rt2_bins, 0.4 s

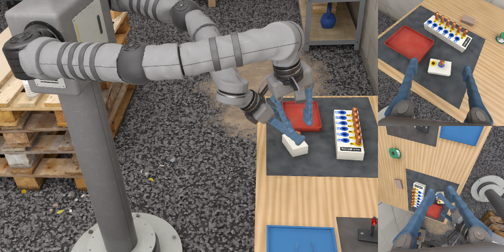R 765 -212 230, 17 14 -98, -84 -50 -22, 34. L 728 -42 87, 60 38 -71, 53 -85 0, 124. Camera 823 -1172 925, -28 76 -59, 96 28 -9

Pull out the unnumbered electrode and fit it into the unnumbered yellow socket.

0 128 128 128 128 128 128 186 143 136 95 128 127 124 45
